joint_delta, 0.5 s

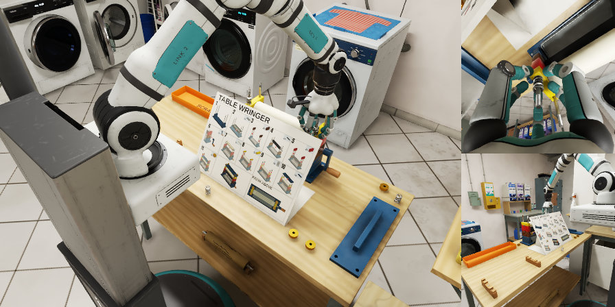R joints 19 39 94 0 47 -19, 607 -187 214, 0 0 -100, 100 0 0, 38, tips 0 -27 146, 25 -8 147, 15 22 147, -16 22 146, -26 -8 147. Torso joints 817. Base. Camera -219 -546 879, 56 50 -67, 66 -75 -1

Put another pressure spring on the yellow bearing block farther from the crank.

R500480499500521500501t500500500i500500500m500500500r501500500l500500500 B500500500
